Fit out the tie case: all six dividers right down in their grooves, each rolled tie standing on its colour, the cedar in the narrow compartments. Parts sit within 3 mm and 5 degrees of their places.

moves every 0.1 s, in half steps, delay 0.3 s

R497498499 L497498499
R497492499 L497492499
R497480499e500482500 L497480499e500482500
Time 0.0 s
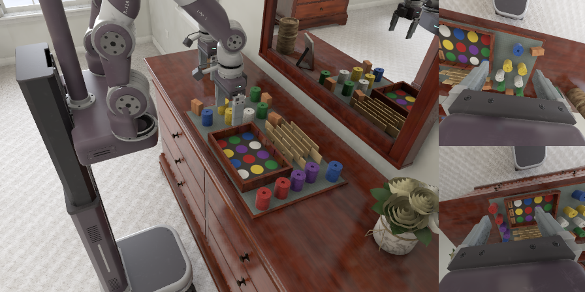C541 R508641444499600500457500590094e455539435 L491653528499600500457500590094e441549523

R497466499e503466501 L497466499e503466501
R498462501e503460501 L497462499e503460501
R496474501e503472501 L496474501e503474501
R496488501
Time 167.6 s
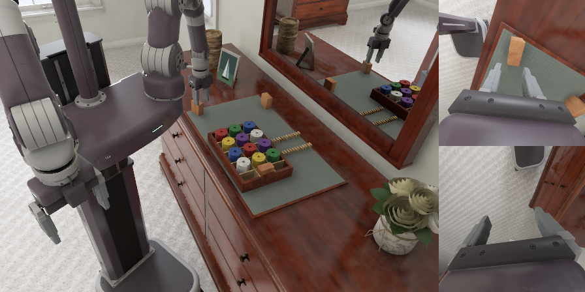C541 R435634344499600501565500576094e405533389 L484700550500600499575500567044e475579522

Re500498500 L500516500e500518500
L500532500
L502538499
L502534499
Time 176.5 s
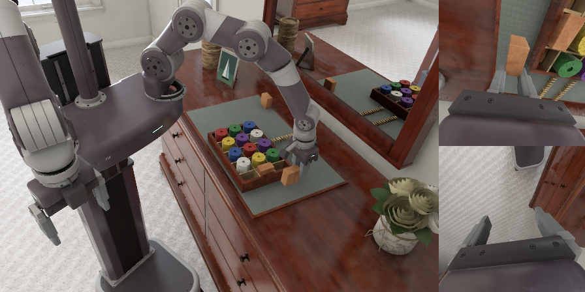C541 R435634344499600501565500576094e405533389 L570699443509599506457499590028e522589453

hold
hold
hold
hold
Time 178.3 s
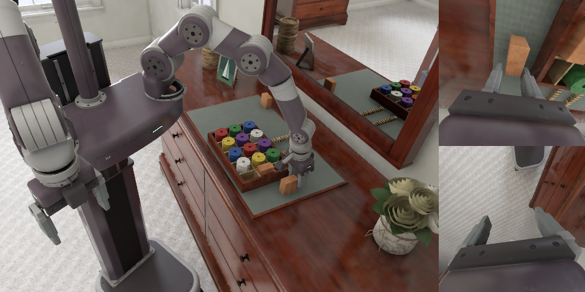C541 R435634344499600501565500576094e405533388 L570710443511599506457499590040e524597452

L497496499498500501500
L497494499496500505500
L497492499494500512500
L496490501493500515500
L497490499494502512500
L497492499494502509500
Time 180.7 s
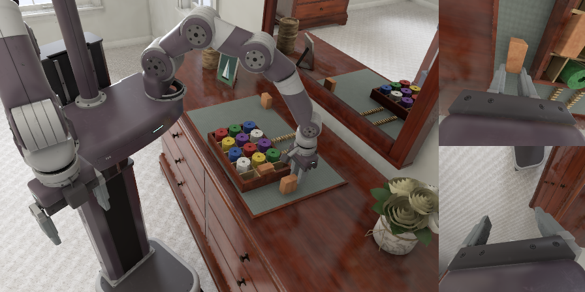C541 R435634344499600501565500576094e405533389 L570705442500600500457500590028e526596454

L470456594
L471492595501502502500
L478514571
L487528538
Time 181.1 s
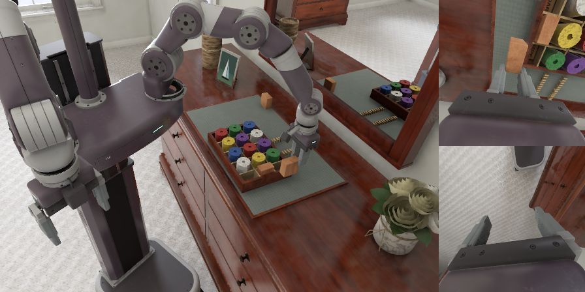C541 R435634343499600501565500576094e405533389 L567689450501600500457500590028e522581458

L493530515502500499500
L497518502
L497506499
hold
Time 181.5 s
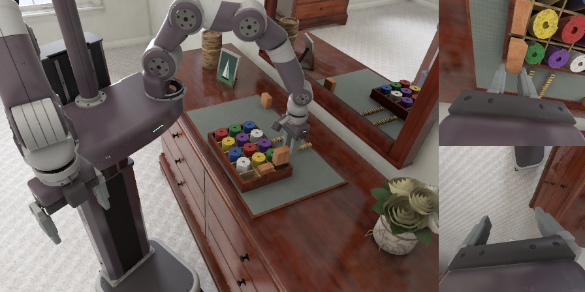C541 R435634344499600501565500576094e405533388 L564692462500600500458500591028e521580466

hold
hold
hold
hold
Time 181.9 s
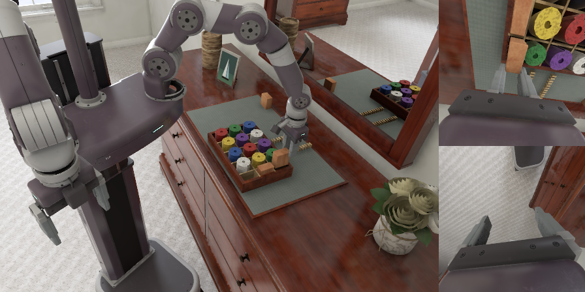C541 R435634344499600501565500576094e405533388 L564694462501600501458500591028e521581466

hold
hold
L498500501500498500500
L500504500
L500508500501498502500
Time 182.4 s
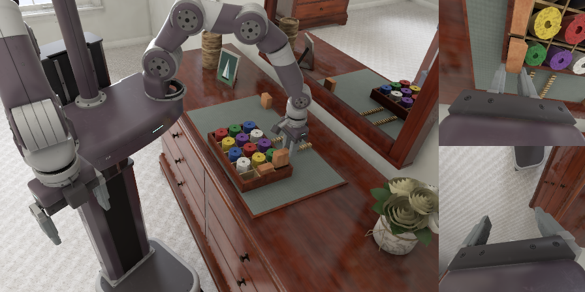C541 R435634344499600501565500576094e405533388 L564694462501600501458500591028e521582466

L497508499
L497508499
L498508501
L498508501
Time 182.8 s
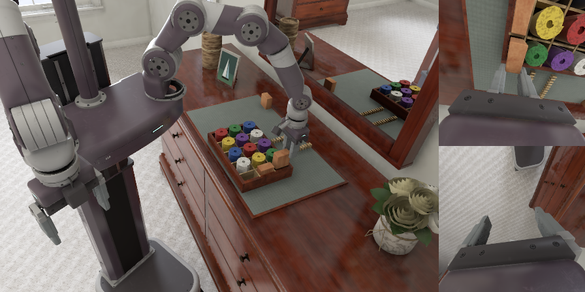C541 R435634344499600501565500576094e405533388 L564696462500600501457499590028e522583466

L496508501
hold
L497500499
hold
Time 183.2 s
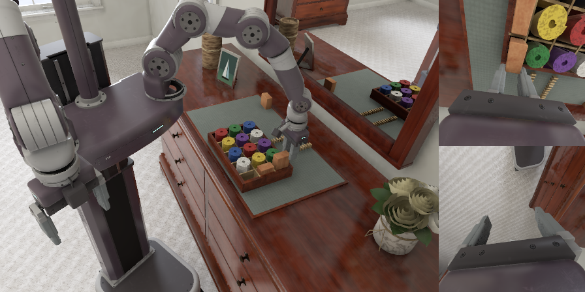C541 R435634344499600501565500576094e405533388 L564698462500600501457499590028e523584466

hold
L498508501
L498522501
L498530501
L498530501
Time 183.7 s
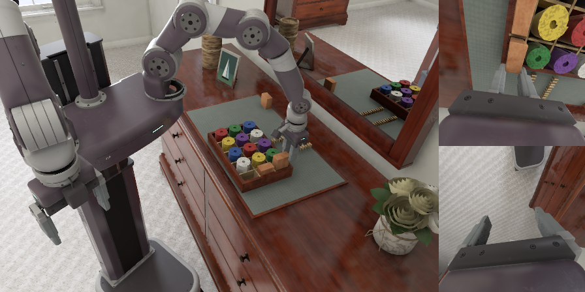C541 R435634344499600501565500576094e405533388 L564698462500600501457499590028e523585466

L496522501
L496514501
hold
L498502501499500498510
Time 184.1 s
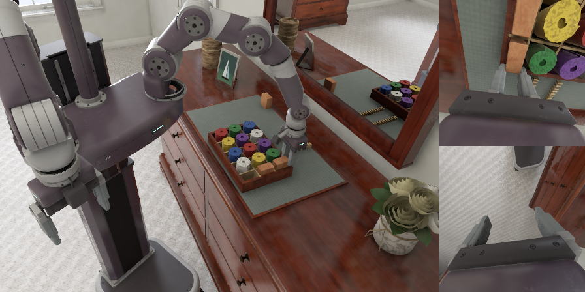C541 R435634344499600501565500576094e405533388 L565705462500600501457499590028e525590465

L498502501500500500504
L497502499500500500500
L499498498
hold
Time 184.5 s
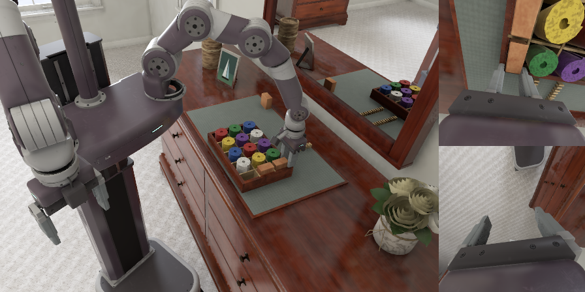C541 R435634344499600501565500576094e405533388 L564706462500600501457500590038e525591466

hold
hold
hold
L498498501
hold
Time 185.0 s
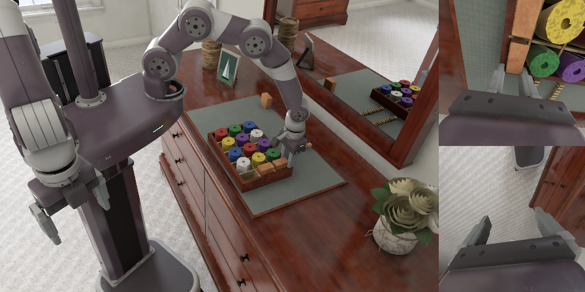C541 R435634344499600501565500576094e405533388 L564706462500600501457499590032e525591466

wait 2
L497454499
L496416508500496500500
L495424549500480500500
L493458595502460499500
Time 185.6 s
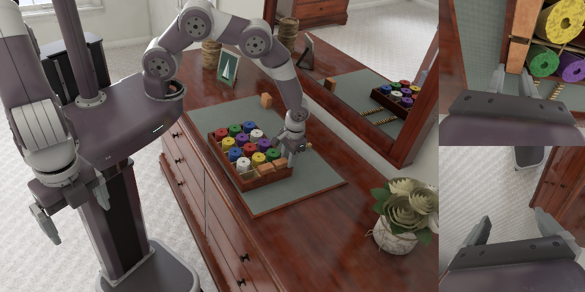C541 R435634344499600501565500576094e405533388 L564706462500600501457499590032e525591466

L495484623502448499500
L496494632503444501504
L494498635503444501500
L491498635504444499505
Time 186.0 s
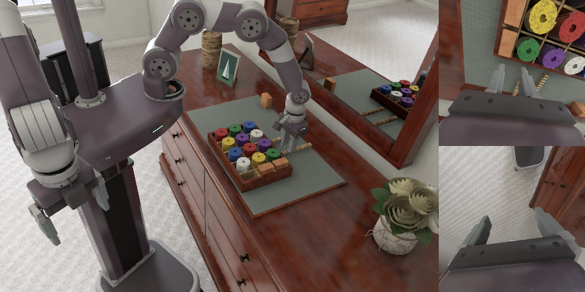C541 R434634343499600501565500576094e405533388 L564693471501600501445500583032e521581472

L493498634504444499500
L490498633504442499504
L493498634503442498500
L493498634503444498500
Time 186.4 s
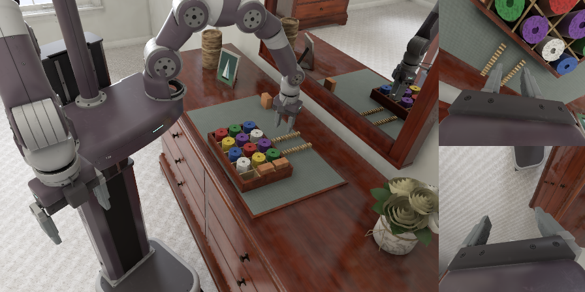C541 R435634344499600501565500576094e405533388 L564693498500600502417499556041e520582487

L493498634504444499500
L492498632504444499500
L492498632504442499500
L491498628505444497500
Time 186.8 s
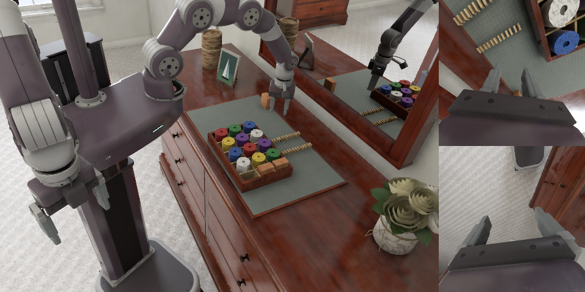C541 R435634344499600501565500576094e405533388 L563693525500600503402499519045e519586502

L491508606503454498500
L493520578503466498500e499554544
L496530544504480499500e507542527
L499530520e507530514
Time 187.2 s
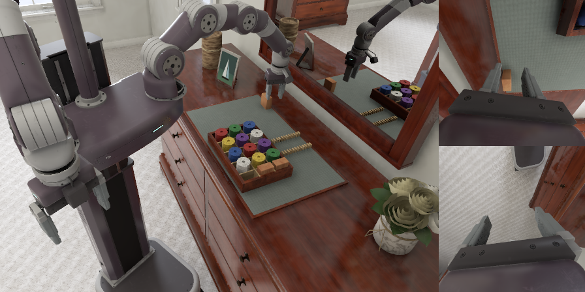C541 R435634344499600501565500576094e405533388 L562693552498600505402499479045e517596516

L499520506e505518507
hold
hold
hold
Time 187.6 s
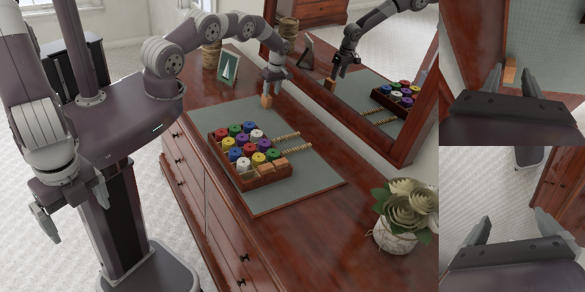C541 R435634344499600501565500576094e406532388 L562698563497600506407500463045e518605522

hold
hold
hold
L501498497
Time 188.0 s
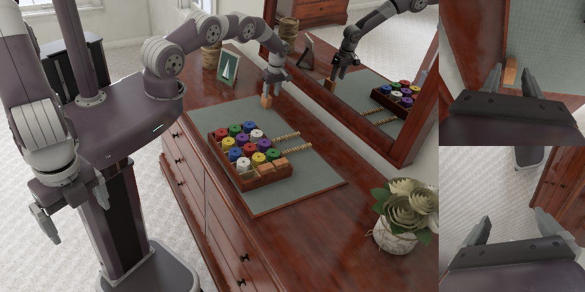C541 R435634344499600501565500576094e406532388 L562699564498600506407500463045e518605522

L499498496
hold
hold
hold
L499514498
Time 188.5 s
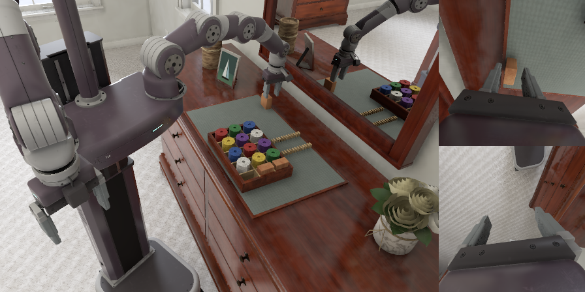C541 R435634344499600501565500576094e406532388 L562700563498600506407500463045e518605522

L501530497
L501538497
L499532498
L497520499
hold
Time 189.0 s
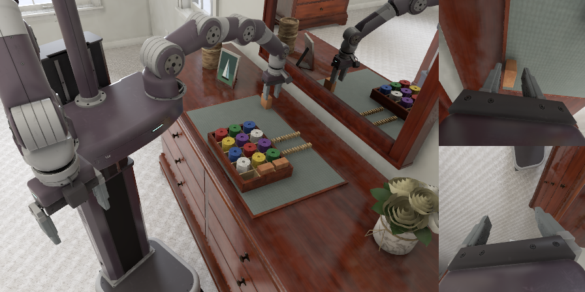C541 R435634344499600501565500576094e406532388 L562703563498600506407500463045e518608522

hold
L498498497500500500479
hold
hold
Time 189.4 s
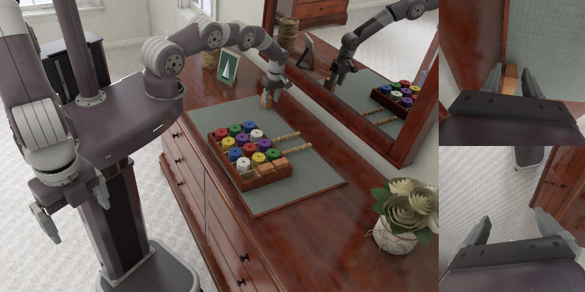C541 R435634344499600501565500576094e406532388 L562708563498600506407500463045e519613522

hold
hold
L497498499500500500493
L497498499500500500504
hold
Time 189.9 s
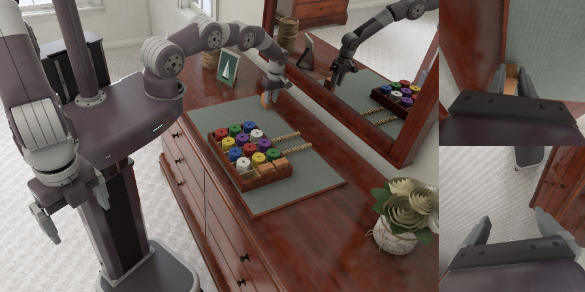C541 R435634344499600501565500576094e406532388 L562708563497600506407500463028e519613522

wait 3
L499480498
L499456498
L499418498
L493394490500502500500
L481406452500516500500
L469438410498532501500
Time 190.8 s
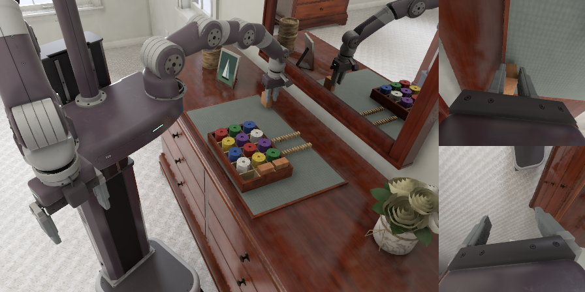C541 R435634344499600501565500576094e406532388 L562704563498600506407500463028e518609522

L460470382498542501500
L457488371498546501500
L455498368499548503500
L455498368499548503500
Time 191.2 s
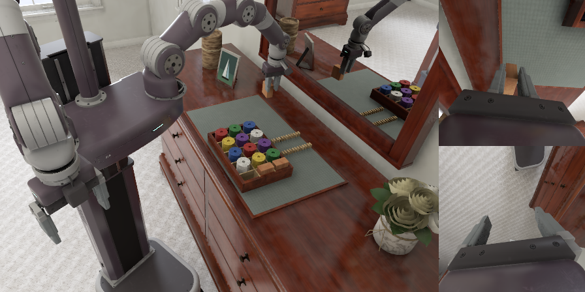C541 R435634344499600501565500576094e406532388 L559687554499600507403501474028e516587516

L456500365498548501500
L455500364498548501500
L453498365496548501500
L453498365493548500500
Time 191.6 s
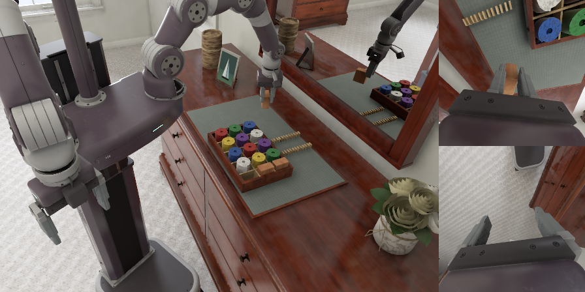C541 R435634344499600501565500576094e406532388 L550686528501600508400500507028e513573503

L456498365493548500500
L456500365494548499500
L455500364496548501500
L453500365496548501500
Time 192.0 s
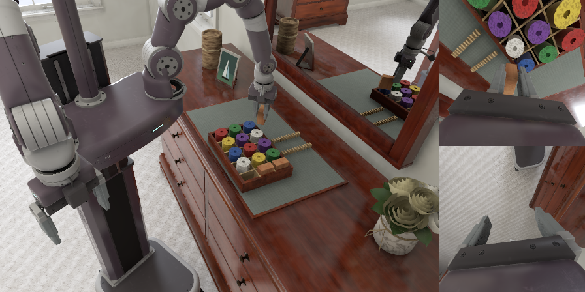C541 R435634344499600501565500576094e406532388 L541686501504600506408501540028e510566488

L453500365497548499500
L454500366498548501500
L456502373501546502500
L459504387503542501500
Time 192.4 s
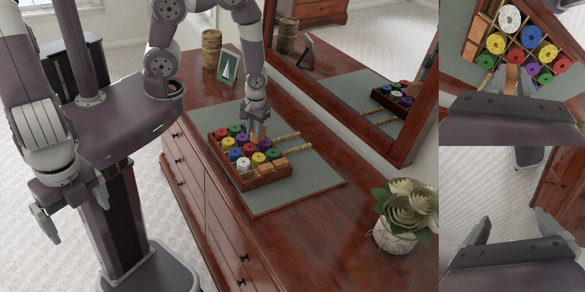C541 R435634344499600501565500576094e406532388 L532685474505600502427502568028e507562472

L470512421503530498500
L481520455502516499500
L492522481
L497522495
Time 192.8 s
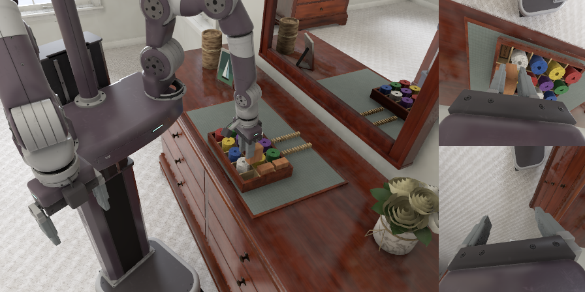C541 R435634344499600501565500576094e406532388 L524686449506600503452500588028e500562455

L500522500
L498520501
L498510501
hold
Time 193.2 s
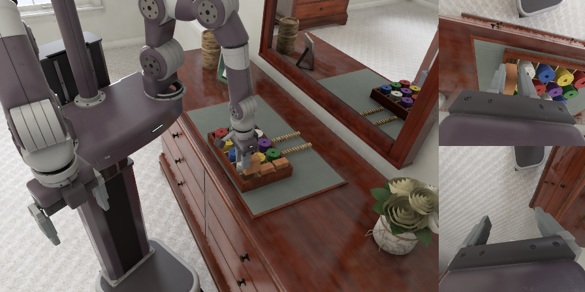C541 R435634344499600501565500576094e406532388 L521690443506600504458499591028e499567451

L500498500
hold
hold
hold
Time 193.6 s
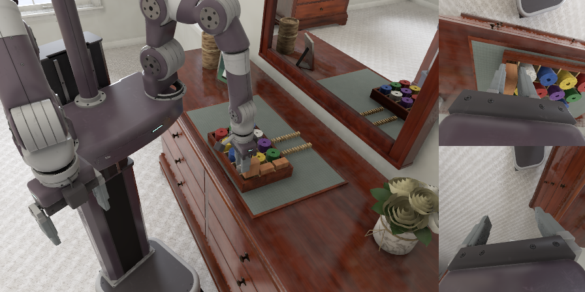C541 R435634344499600501565500576094e406532388 L521693443506600503458499591028e500569450

hold
hold
L498500504
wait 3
L498500501
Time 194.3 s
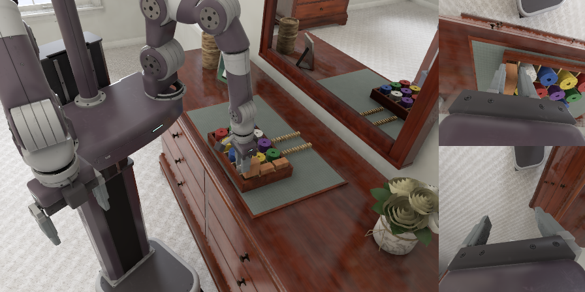C541 R435634344499600501565500576094e406532388 L521693443506600503458499591028e500570451

L496502501
L494506502
L497508502
L498510501
L498510501
